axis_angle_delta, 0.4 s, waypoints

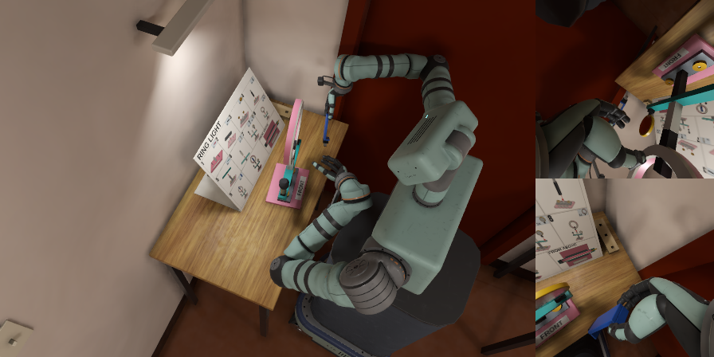R 393 -305 232, -18 58 -79, 38 -70 -60, 27, tips 12 18 104, 20 58 105, 5 58 105. L 326 -103 262, 98 -16 -10, 19 82 54, 48, tips 13 -9 104, 20 -69 106, 6 -69 105. Base. Camera 121 570 1364, 25 -42 -87, -86 -52 1

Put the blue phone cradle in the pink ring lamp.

right position: -2.3 4.1 1.4; rotation: 0.33 0.41 -0.85 19.4; gripper: 1.2; thumb: 0.2 1.6 -0.4; index: -0.1 -0.8 -0.2; middle: 0.0 -0.7 -0.3
left position: -1.4 -3.6 -2.4; rotation: 0.93 0.11 -0.35 18.3; gripper: 4.8; thumb: 0.0 0.0 0.0; index: 0.0 0.0 0.0; middle: 0.0 0.0 0.0
base: 0.0 0.0 0.0
